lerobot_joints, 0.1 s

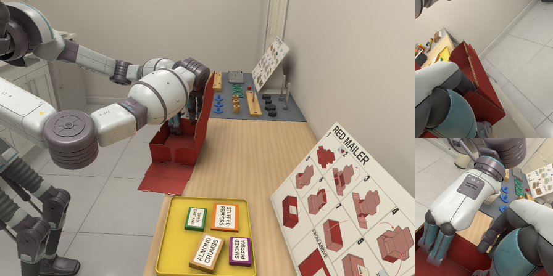R joints 96 23 -67 85 88 -68 -30, 760 91 962, 0 3 -100, 11 99 3, 30, tips 21 33 153, 30 83 154, 6 83 155. L joints 72 44 -46 99 94 -75 -63, 688 133 884, 13 -12 -98, 17 98 -9, 5, tips 22 -50 151, 29 -76 154, 6 -76 154. Torso joints 442. Base. Camera 847 -1011 1460, -3 88 -47, 100 4 3
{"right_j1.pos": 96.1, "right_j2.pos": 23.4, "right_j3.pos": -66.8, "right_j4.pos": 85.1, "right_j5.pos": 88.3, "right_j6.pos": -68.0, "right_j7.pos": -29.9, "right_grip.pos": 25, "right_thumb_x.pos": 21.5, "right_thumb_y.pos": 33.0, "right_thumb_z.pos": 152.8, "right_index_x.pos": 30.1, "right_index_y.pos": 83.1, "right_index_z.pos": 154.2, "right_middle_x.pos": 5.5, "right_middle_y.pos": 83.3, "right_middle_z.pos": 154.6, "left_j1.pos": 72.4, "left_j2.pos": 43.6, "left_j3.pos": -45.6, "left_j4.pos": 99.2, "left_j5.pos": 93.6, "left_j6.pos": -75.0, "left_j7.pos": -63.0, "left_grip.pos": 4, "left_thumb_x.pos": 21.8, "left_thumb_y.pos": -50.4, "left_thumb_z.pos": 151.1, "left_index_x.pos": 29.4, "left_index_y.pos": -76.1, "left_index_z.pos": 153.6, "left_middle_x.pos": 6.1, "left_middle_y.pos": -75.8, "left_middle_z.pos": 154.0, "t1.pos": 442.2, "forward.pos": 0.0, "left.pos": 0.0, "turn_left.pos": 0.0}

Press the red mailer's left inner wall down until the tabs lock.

{"right_j1.pos": 96.0, "right_j2.pos": 22.9, "right_j3.pos": -68.1, "right_j4.pos": 84.4, "right_j5.pos": 86.8, "right_j6.pos": -68.3, "right_j7.pos": -29.9, "right_grip.pos": 28, "right_thumb_x.pos": 21.5, "right_thumb_y.pos": 32.3, "right_thumb_z.pos": 152.8, "right_index_x.pos": 30.1, "right_index_y.pos": 90.6, "right_index_z.pos": 157.1, "right_middle_x.pos": 5.5, "right_middle_y.pos": 83.2, "right_middle_z.pos": 154.6, "left_j1.pos": 72.6, "left_j2.pos": 43.4, "left_j3.pos": -45.6, "left_j4.pos": 98.6, "left_j5.pos": 93.7, "left_j6.pos": -75.2, "left_j7.pos": -63.2, "left_grip.pos": 0, "left_thumb_x.pos": 23.6, "left_thumb_y.pos": -67.9, "left_thumb_z.pos": 143.7, "left_index_x.pos": 29.5, "left_index_y.pos": -64.1, "left_index_z.pos": 148.8, "left_middle_x.pos": 6.2, "left_middle_y.pos": -68.4, "left_middle_z.pos": 150.9, "t1.pos": 441.3, "forward.pos": 0.0, "left.pos": 0.0, "turn_left.pos": 0.0}
